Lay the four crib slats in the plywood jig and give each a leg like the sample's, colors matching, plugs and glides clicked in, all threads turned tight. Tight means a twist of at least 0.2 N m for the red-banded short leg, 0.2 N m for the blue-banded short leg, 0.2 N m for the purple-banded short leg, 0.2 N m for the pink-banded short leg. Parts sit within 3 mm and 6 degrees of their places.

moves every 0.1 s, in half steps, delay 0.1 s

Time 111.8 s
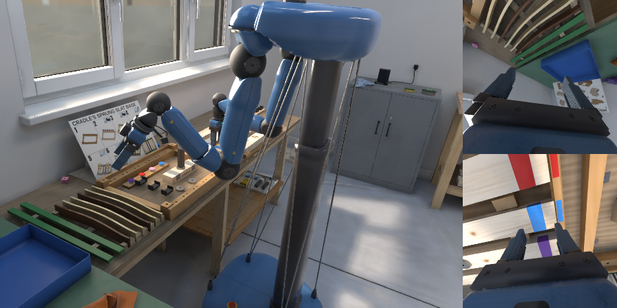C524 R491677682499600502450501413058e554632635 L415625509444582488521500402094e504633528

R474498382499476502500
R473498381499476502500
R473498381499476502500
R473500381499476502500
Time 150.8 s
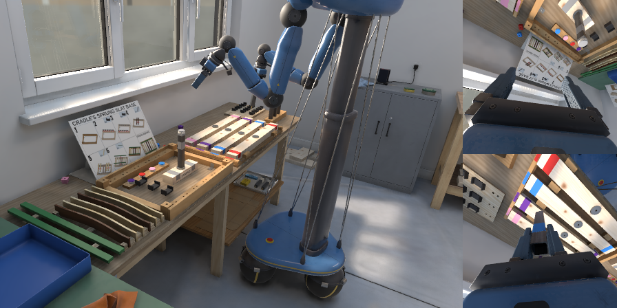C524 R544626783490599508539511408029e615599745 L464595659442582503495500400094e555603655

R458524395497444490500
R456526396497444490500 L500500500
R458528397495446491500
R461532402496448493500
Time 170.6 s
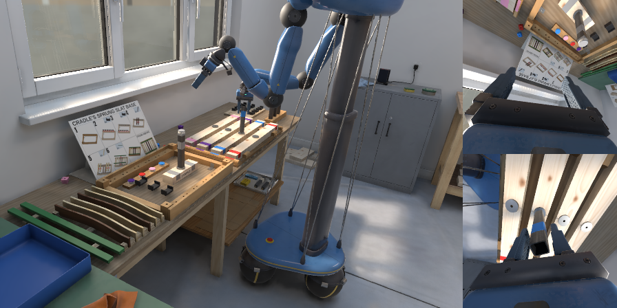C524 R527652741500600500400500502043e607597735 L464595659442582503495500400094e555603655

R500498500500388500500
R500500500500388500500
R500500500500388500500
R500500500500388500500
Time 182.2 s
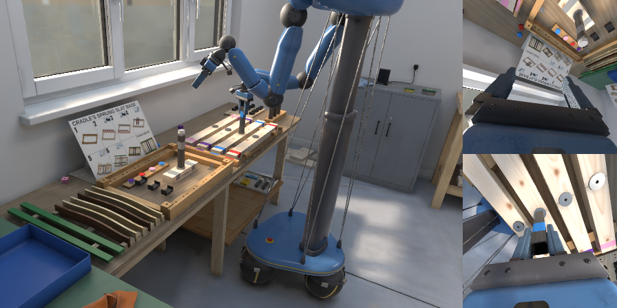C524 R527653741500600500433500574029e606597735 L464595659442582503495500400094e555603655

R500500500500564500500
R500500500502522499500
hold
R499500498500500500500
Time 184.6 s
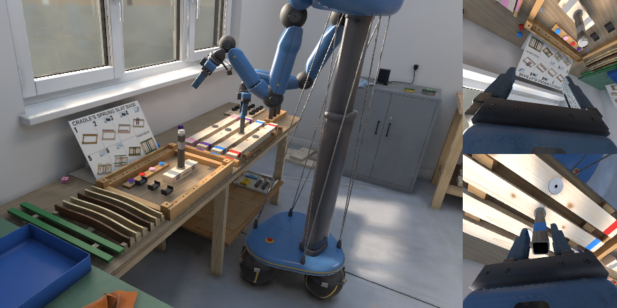C524 R527653741500600499523499403043e606597735 L464595659442582503495500400094e555603655

R500498500500390500500
R500500500501388502500
R500500500501388502500
R502500499500396500500
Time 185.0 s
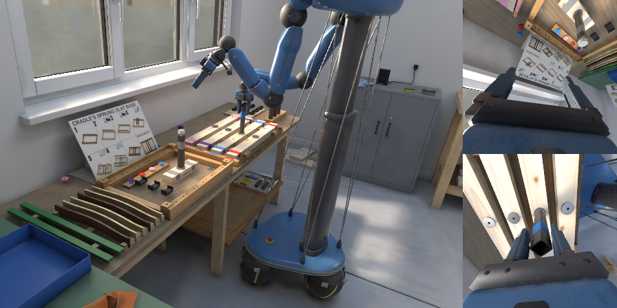C524 R527653741500600500589500454043e606597735 L464595659442582503495500400094e555603655

R502500499500436500500
R500500500500478500500
hold
hold
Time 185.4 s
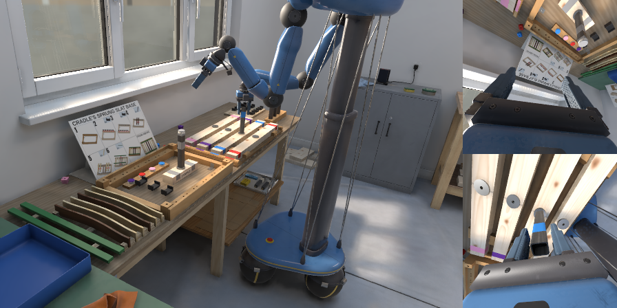C524 R527653741500600500599500513043e606597735 L464595659442582503495500400094e555603655

hold
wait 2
R502498499
R502498499500502500460
R502498499500502500460
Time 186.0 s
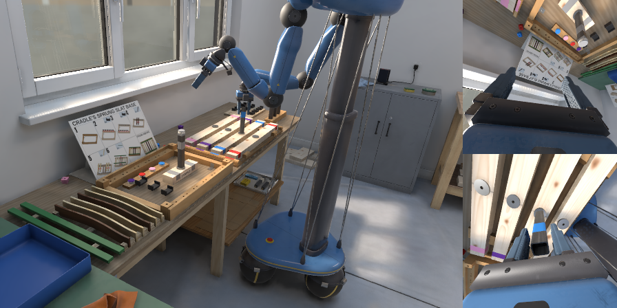C524 R527653740500600500599500513043e606597735 L464595659442582503495500400094e555603655

R502500499500500500460
hold
hold
hold
R500498500
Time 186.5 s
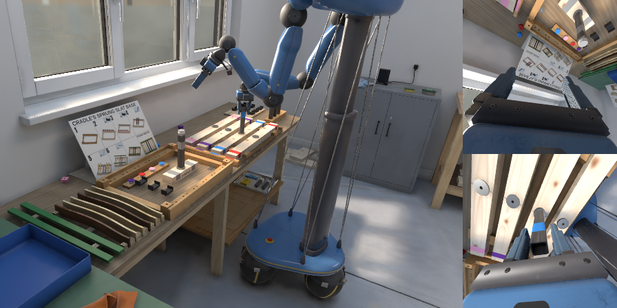C524 R527653740500600500599500512039e607597735 L464595659442582503495500400094e555603655

R500498500500500500468
R500498500500508500500
R500498500500548500500
R500498500500590500500
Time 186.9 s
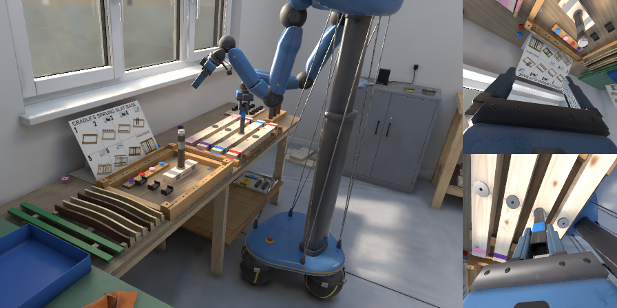C524 R527653740500600500600500510029e607597735 L464595659442582503495500400094e555603655

R500498500500608500500
R500498500500610500500
R500500500500610500500
R500500500500612500500
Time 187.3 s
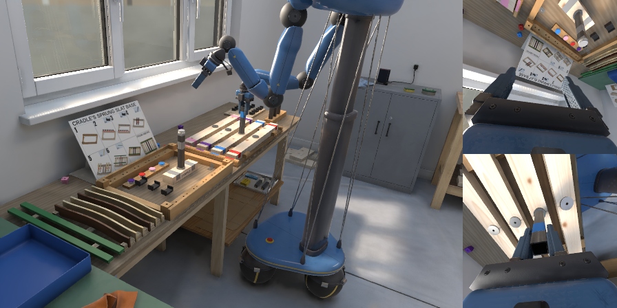C524 R527653740500600500572500431029e607597735 L464595659442582503495500400094e555603655

R500500500500612500500
R500500500500612500500
R500500500500612500500
R500500500500612500500
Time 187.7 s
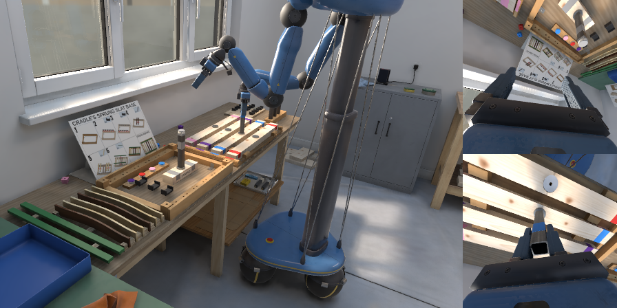C524 R527653740500600500495500400029e607597735 L464595659442582503495500400094e555603655

R500500500500612500500
R500500500500612500500
R500500500500610500500
R500500500500612500500
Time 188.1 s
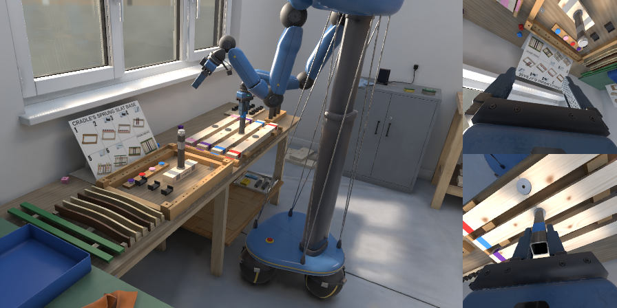C524 R527653740500600500421500438029e607597735 L464595659442582503495500400094e555603655

R500500500500612500500
R500500500500610500500
R500500500500612500500
R500500500500612500500
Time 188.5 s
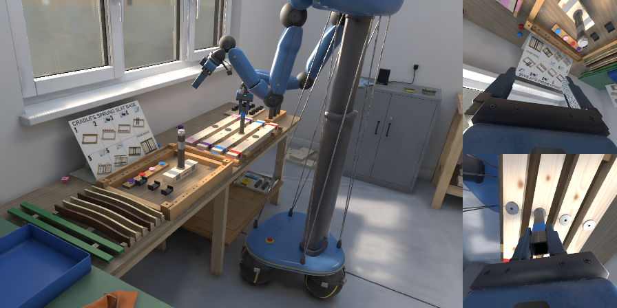C524 R527653740500600500400500508029e607597735 L464595659442582503495500400094e555603655

R500500500500612500500
R500500500500612500500
R500500500500612500500
R500500500500604500514
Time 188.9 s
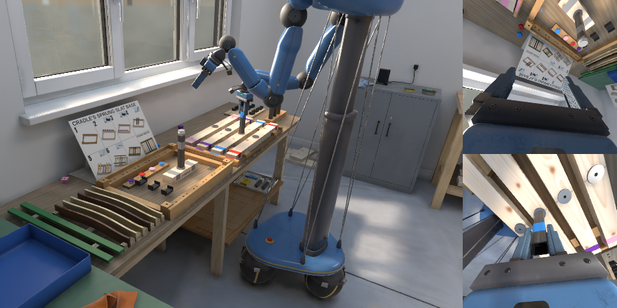C524 R527653740500600500450500587029e607597735 L464595659442582503495500400094e555603655

R500500500500564500500
R500500500500522500500
hold
hold
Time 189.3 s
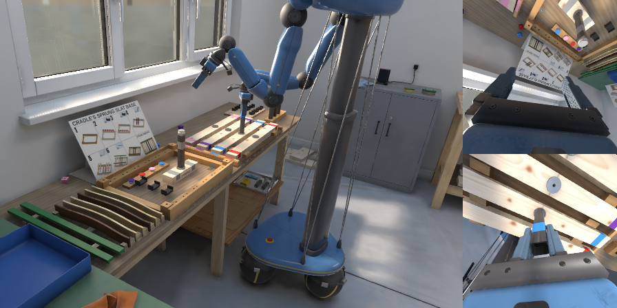C524 R527653740500600500487500599029e606597735 L464595659442582503495500400094e555603655

hold
R502498499500492500500
R502498499500452500500
R500500500500410500500
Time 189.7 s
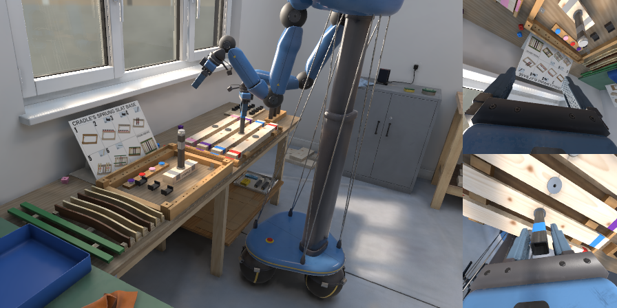C524 R527653740500600500480500598043e606597735 L464595659442582503495500400094e555603655

R500500500500392500500
R500500500500388500500
R500500500500388500500
R500500500500388500500
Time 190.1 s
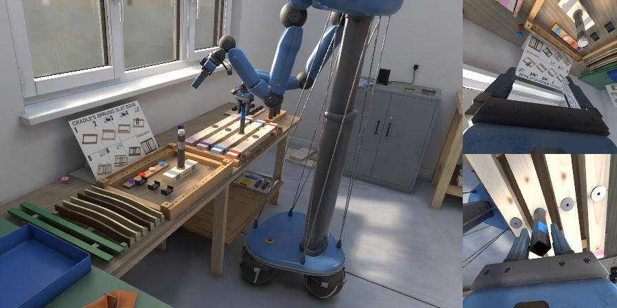C524 R527653740500600500415500552043e607597735 L464595659442582503495500400094e555603655

R501498502500388500500
R501498502500390500500
R502500499499388498500
R502500499499388498500
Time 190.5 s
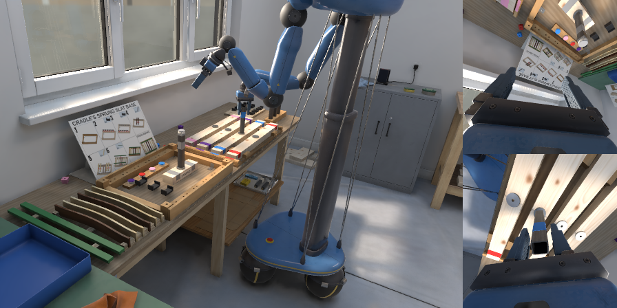C524 R527653740500600500405500470043e607597735 L464595659442582503495500400094e555603655

R500500500500388500500
R500500500500388500500
R500500500500388500500
R500498500500388500500
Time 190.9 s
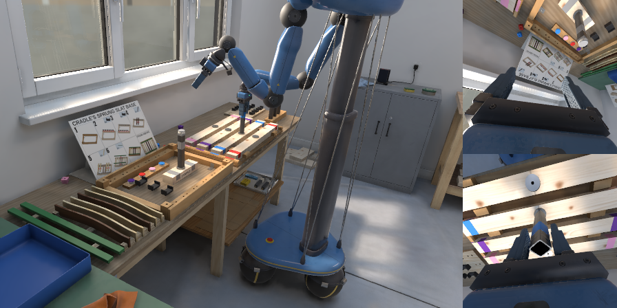C524 R527653740500600500461500408043e607597735 L464595659442582503495500400094e555603655

R500498500500388500500
R500500500500388500500
R500500500500388500500
R500500500500388500500
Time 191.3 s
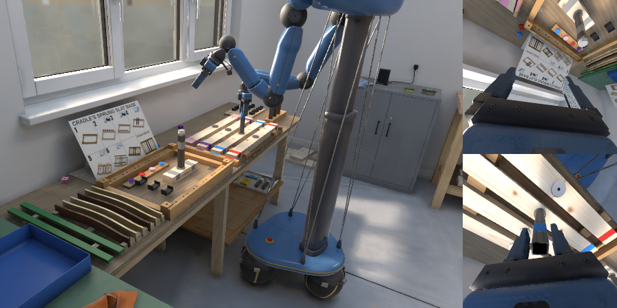C524 R527653740500600500544500410043e607597735 L464595659442582503495500400094e555603655

R500498500500388500500
R500498500500388500500
R500500500500390500500
R500500500500396500500
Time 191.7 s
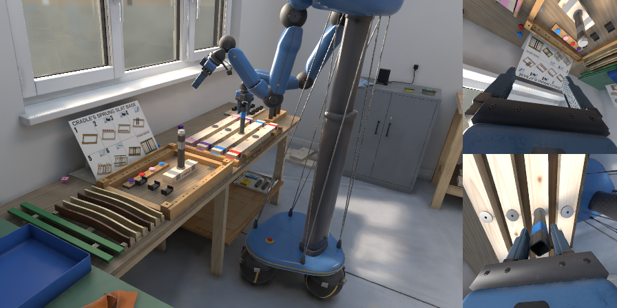C524 R527653740500600500597500474043e606597735 L464595659442582503495500400094e555603655

R500500500500436500500
R500500500500478500500
hold
hold
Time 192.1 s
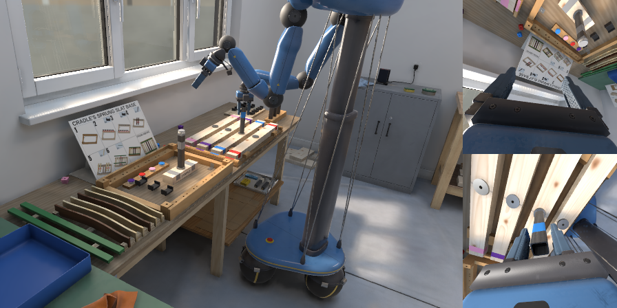C524 R527653740500600500599500514043e606597735 L464595659442582503495500400094e555603655

R502498499
hold
hold
R500500500
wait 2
R500500500500500500460
R500500500500500500460
R500498500500500500460
hold
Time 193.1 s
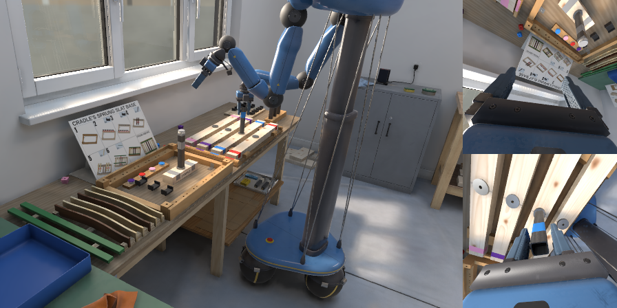C524 R527653740500600500599500513043e606597735 L464595659442582503495500400094e555603655

R500500500
R500500500500500500469
R500500500500508500500
R500500500500544500500
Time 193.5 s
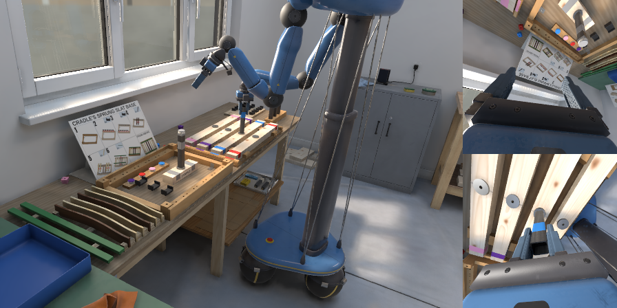C524 R527653740500600500599500513030e606597735 L464595659442582503495500400094e555603655

R500500500500582500500
R500500500500600500500
R500500500500604500500
R500500500500604500500
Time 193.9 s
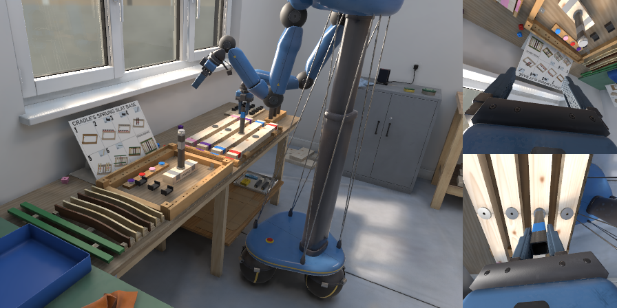C524 R527653740500600500592500462029e606597735 L464595659442582503495500400094e555603655

R500500500500604500500
R500502500500604500500
R500502500500604500500
R500502500500602500500
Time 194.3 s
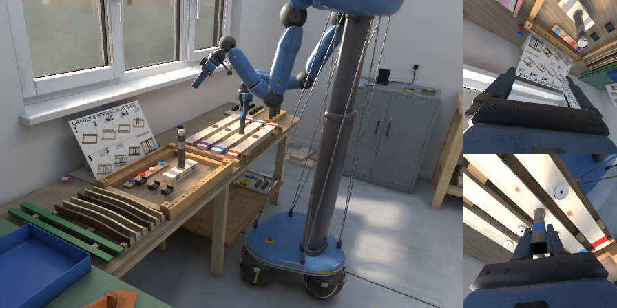C524 R527653740500600500546500411029e607597735 L464595659442582503495500400094e555603655

R500502500500604500500
R500502500500604500500
R500502500500604500500
R499502503500604500500
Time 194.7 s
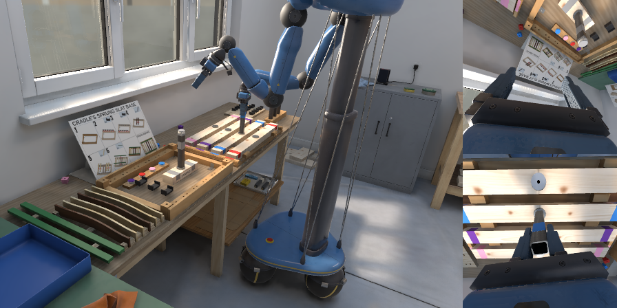C524 R527653740500600500460500408029e607597735 L464595659442582503495500400094e555603655

R499502503500604500500
R499502503500604500500
R501502502500604500500
R501502502500602500500
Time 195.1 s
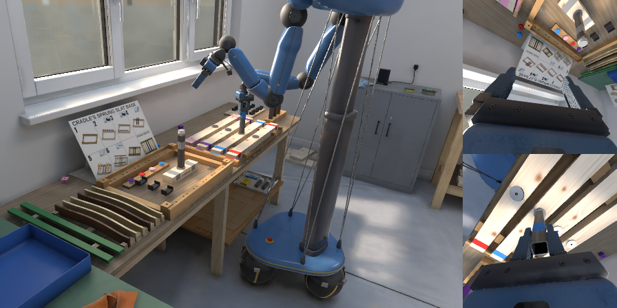C524 R527653740500600500406500465029e607597735 L464595659442582503495500400094e555603655

R501502502500600500500
R499502503500582500500
R499502503500558500500
R501502502500532500500
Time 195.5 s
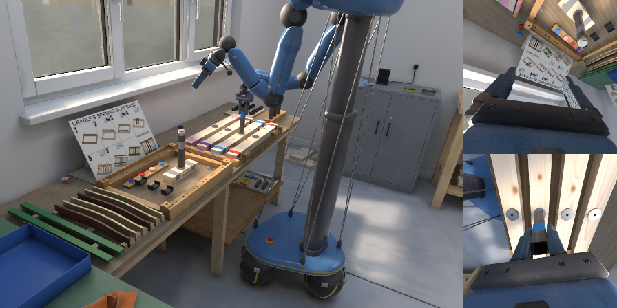C524 R527653740500600500404500530029e607597735 L464595659442582503495500400094e555603655

hold
hold
hold
R501502502500508500514
hold
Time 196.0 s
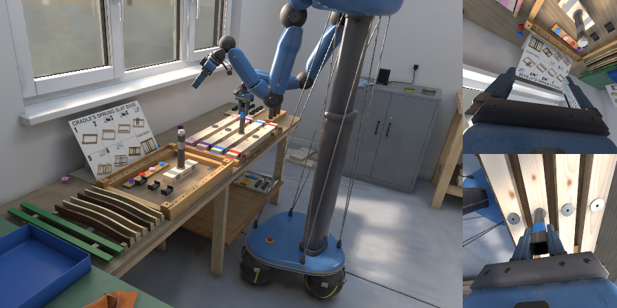C524 R527653740500600500411500545029e607597735 L464595659442582503495500400094e555603655

hold
hold
hold
hold
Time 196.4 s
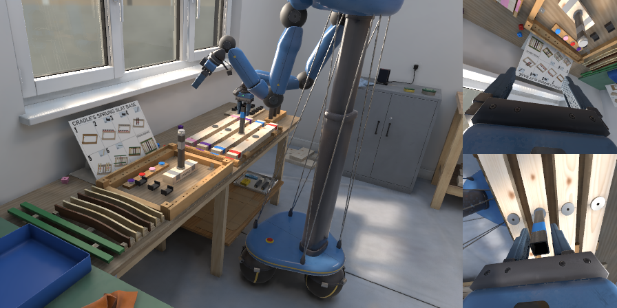C524 R527654741500600500412500547043e607597735 L464595659442582503495500400094e555603655

hold
hold
R500474500
R500452500
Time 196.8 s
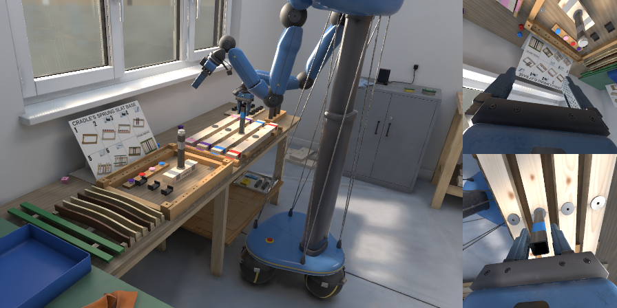C524 R527653741500600500412500548043e607597735 L464595659442582503495500400094e555603655

R500442500
R501442502500500500503
R510452517
R522466538
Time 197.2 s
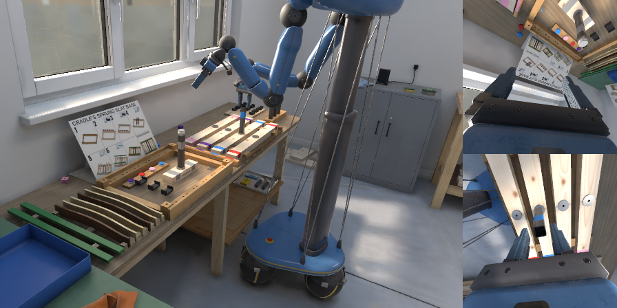C524 R527640741499600500412499548043e606597735 L464595659442582503495500400094e555603655

R539478565
R551486590500498500500
R559494602
R560498604503500501500
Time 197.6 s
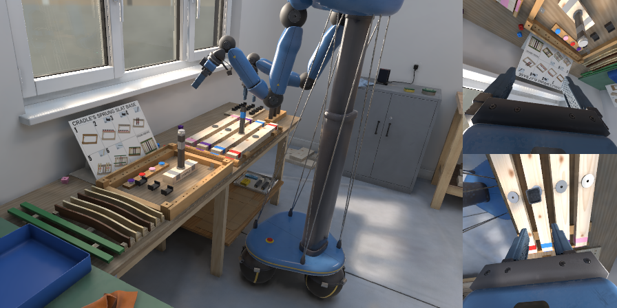C524 R535636754499600500412499547046e611599739 L464595659442582503495500400094e555603655

R560500604503500501500
R559502602
R559502602
R558500605
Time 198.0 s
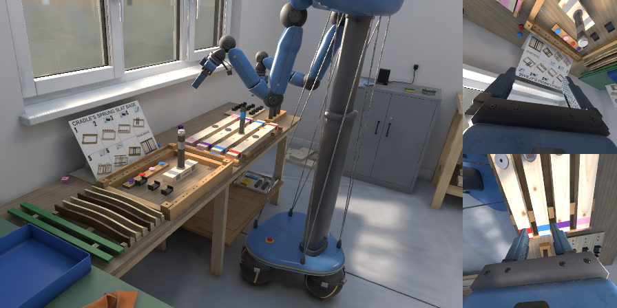C524 R548636778498600501412498547046e618600744 L464595659442582503495500400094e555603655

R561498606
R560498604
R560498604
R560498604501498497500
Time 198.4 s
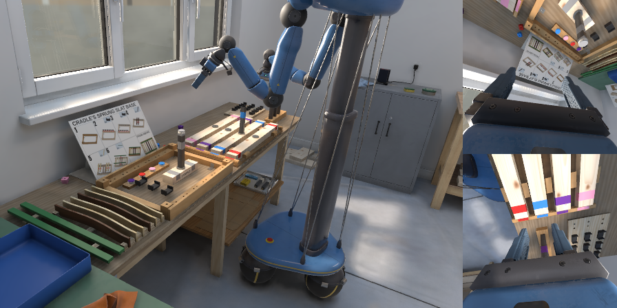C524 R563636803498600501412498547046e620600750 L464595659442582503495500400094e555603655

R560502601
R558508598
R549516583
R536524560499500498500
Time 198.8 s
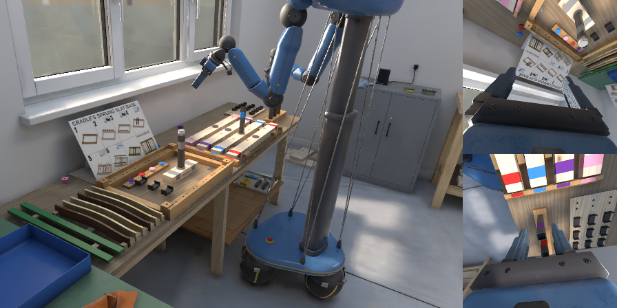C524 R576637825499600500411499547046e620597760 L464595659442582503495500400094e555603655

R519530533
R505530513
R501518502
hold
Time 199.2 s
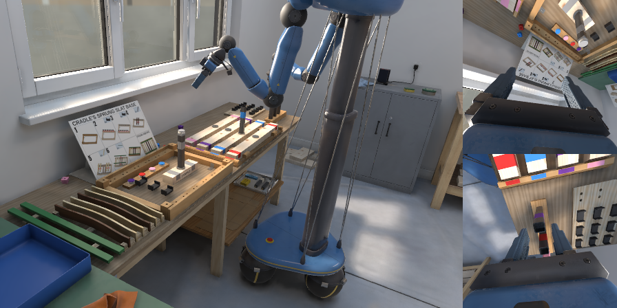C524 R579643832500600499411500546046e620596764 L464595659442582503495500400094e555603655

hold
R500500500
hold
hold
hold
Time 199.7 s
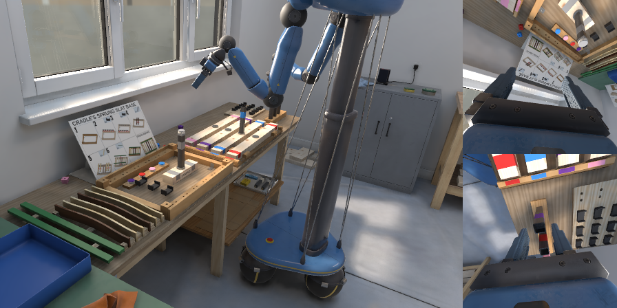C524 R579643831500600500411500546046e621596764 L464595659442582503495500400094e555603655

R500514500
R502528499
R501536497
R499538498
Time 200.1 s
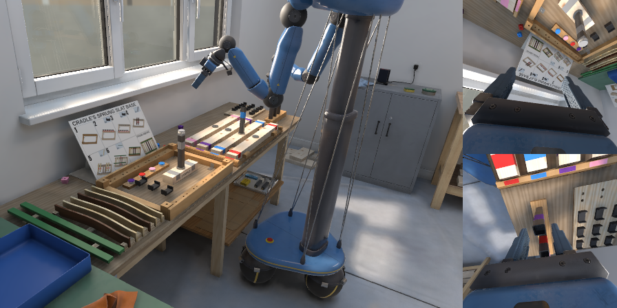C524 R580647831500600500411500546046e621596764 L464595659442582503495500400094e555603655

R500538500
R500536500
R500532500
R500528500
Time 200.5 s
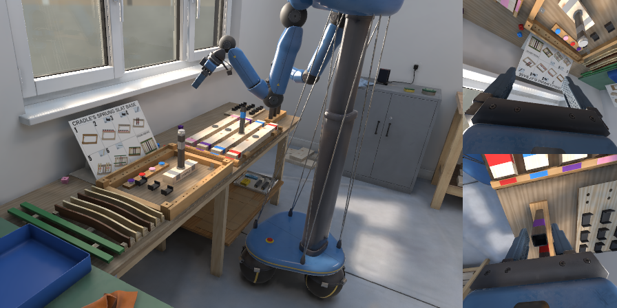C524 R580655831500600500411500546046e621596763 L464595659442582503495500400094e555603655

R502516499
hold
hold
R500498500501500502460
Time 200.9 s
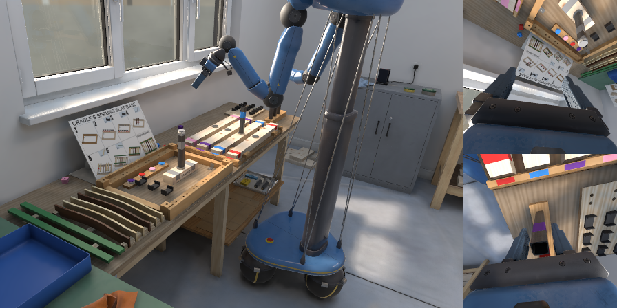C524 R580659831500600500411500546046e621596763 L464595659442582503495500400094e555603655

R500500500500500500460
R500500500500500500460
hold
hold
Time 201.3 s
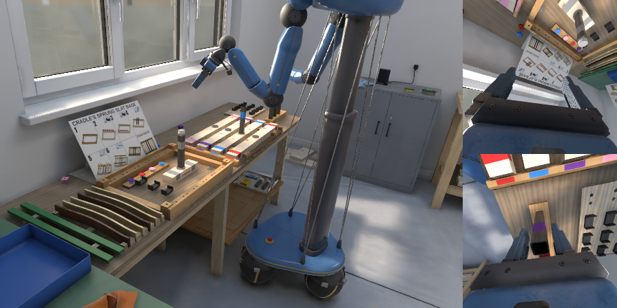C524 R580659831500600500411500546046e621596763 L464595659442582503495500400094e555603655

R500498500500500500467
hold
hold
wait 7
R502486499
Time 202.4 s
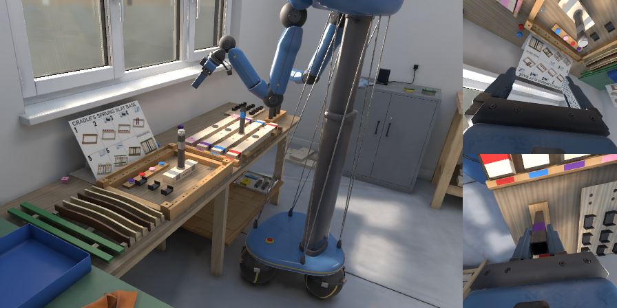C524 R580659831500600500411500546029e621596763 L464595659442582503495500400094e555603655

R502474499
R500466500
R498464497500496500500
R486462485500482500500
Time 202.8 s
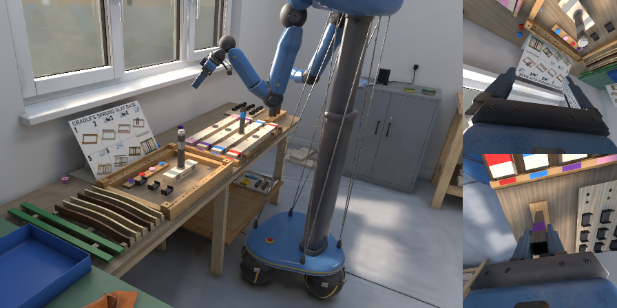C524 R580653831500600500411500546029e621596763 L464595659442582503495500400094e555603655

R472464468500464500500
R456468449500442500500
R442474434500426500500
R436480428500418500500
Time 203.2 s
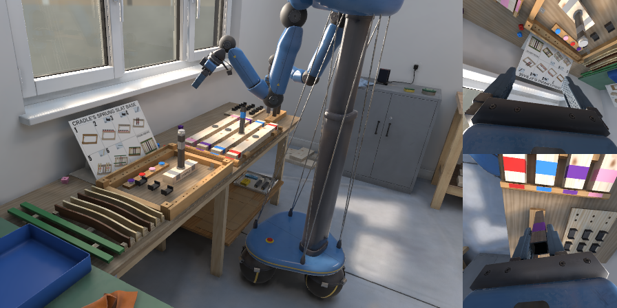C524 R572646823500600500401500513029e620597760 L464595659442582503495500400094e555603655

R436484428500418500500
R435488429500418500500
R436490428499416498500
R437490430498416501500
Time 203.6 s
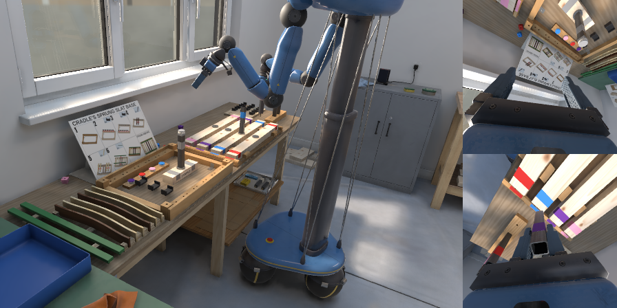C524 R559643809500600501409500459029e617598754 L464595659442582503495500400094e555603655

R436488431498416501500
R435488429500418500500
R436490428500418500500
R436490428498416501500
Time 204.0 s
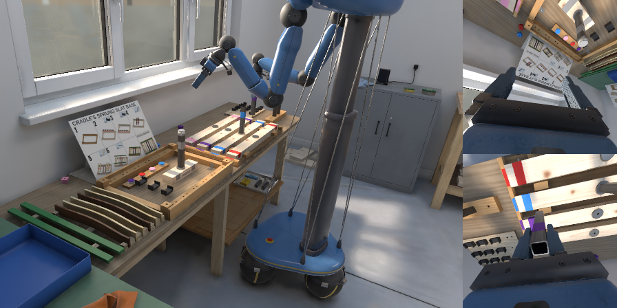C524 R545641793500600500452500412029e611597751 L464595659442582503495500400094e555603655

R436490428498416501500
R436490431500418500500
R437492430500418500500
R436492428498416501500
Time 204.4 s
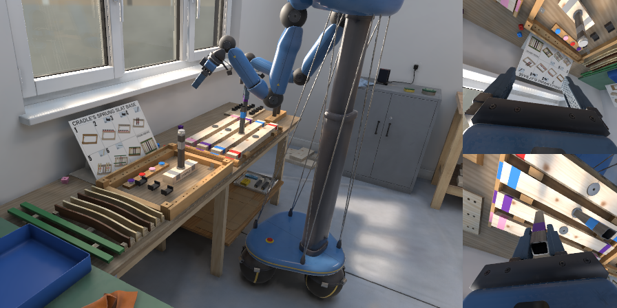C524 R529639775501600500522500403029e603595748 L464595659442582503495500400094e555603655

R436494428498416501500
R436496431500418500500
R440500434501422502500
R449508442499432503500
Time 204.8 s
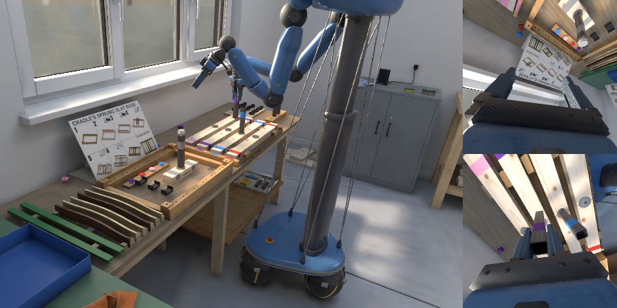C524 R515639760501600500576499435029e593590744 L464595659442582503495500400094e555603655

R463518457498448501500
R478524476500470500500
R491528489500488500500
R497518499
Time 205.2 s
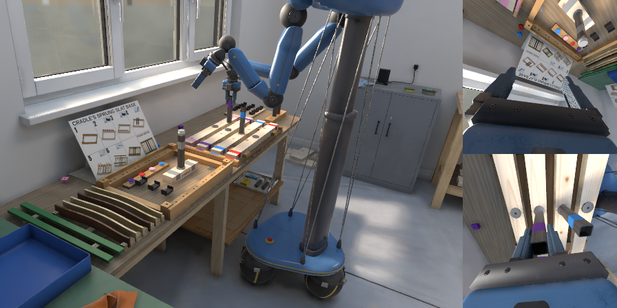C524 R507643751501600500593500464029e587586740 L464595659442582503495500400094e555603655

hold
hold
R502498499
hold
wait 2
